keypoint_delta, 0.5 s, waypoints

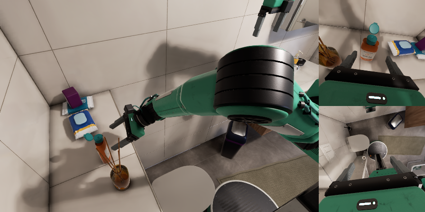R 439 243 710, 0 100 0, 90 0 43, 110. L -178 520 388, -82 53 -19, -27 -6 96, 90. Camera 634, -1 68 73, 100 1 0

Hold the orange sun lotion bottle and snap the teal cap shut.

R499500501500501500500501500 L507501488499502495498492494
